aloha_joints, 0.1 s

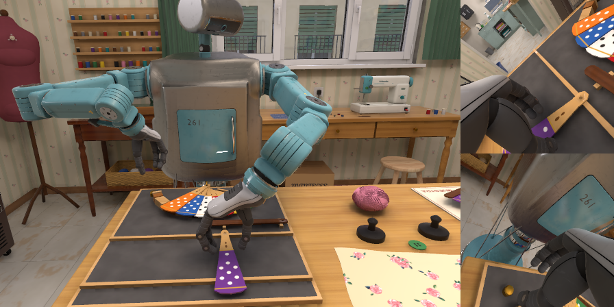R joints 92 49 -84 120 120 -85 -80, 331 -159 102, 0 0 -100, -86 51 0, 42, tips 15 18 125, 21 75 126, 4 75 126. L joints 86 12 -71 44 101 -72 -65, 623 55 41, -1 0 -100, -2 100 0, 42, tips 15 -18 124, 21 -75 125, 4 -76 125. Torso joints 226. Base. Camera 1112 49 385, -95 3 -30, 3 100 -1
[1.493, 0.204, -1.236, 0.766, 1.765, -1.256, -1.131, 0.44, 0.015, -0.018, 0.124, 0.021, -0.075, 0.125, 0.004, -0.076, 0.125, 1.607, 0.861, -1.464, 2.095, 2.100, -1.491, -1.398, 0.44, 0.015, 0.018, 0.125, 0.021, 0.075, 0.126, 0.004, 0.075, 0.126, 0.226, 0.000, 0.000, 0.000]

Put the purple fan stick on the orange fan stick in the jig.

[1.469, 0.206, -1.238, 0.777, 1.746, -1.214, -1.116, 0.45, 0.015, -0.018, 0.125, 0.021, -0.075, 0.125, 0.005, -0.076, 0.125, 1.607, 0.861, -1.464, 2.096, 2.100, -1.491, -1.397, 0.44, 0.015, 0.018, 0.125, 0.021, 0.075, 0.126, 0.004, 0.076, 0.126, 0.226, 0.000, 0.000, 0.000]
